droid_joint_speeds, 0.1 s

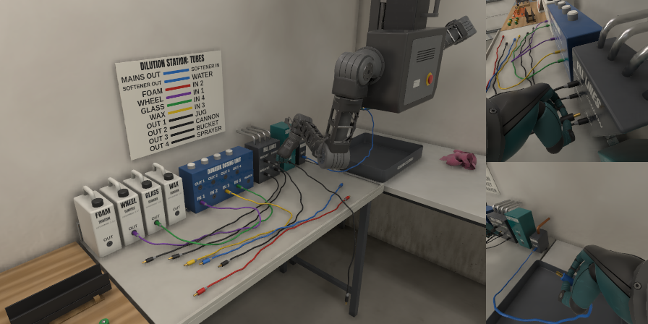R joints 38 111 -74 126 117 -25 -2, 323 -394 275, -22 41 -89, 97 10 -20, 1, tips 20 36 106, 18 59 108, 6 46 63, -10 44 56. L joints 4 5 -32 99 -19 -97 133, 465 112 103, 37 -29 -88, 6 -94 34, 1, tips 18 -35 106, 18 -58 108, 7 -45 63, -10 -43 55. Torso joints 546. Base. Camera -599 1339 789, 68 -62 -39, -68 -73 -3

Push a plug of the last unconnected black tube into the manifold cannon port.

[0.00, 0.00, 0.00, 0.00, 0.00, 0.01, 0.00, 1.00, 0.000, 0.000, 0.000, 0.000, 0.000, 0.000, 0.000, 0.000, 0.000, 0.000, 0.000, 0.000, 0.22, 0.17, -0.20, -0.12, 0.24, 0.05, 0.15, 1.00, 0.000, 0.000, 0.000, 0.000, 0.000, 0.000, 0.000, 0.000, 0.000, 0.000, 0.000, 0.000, 0.001, 0.000, 0.000, 0.00]
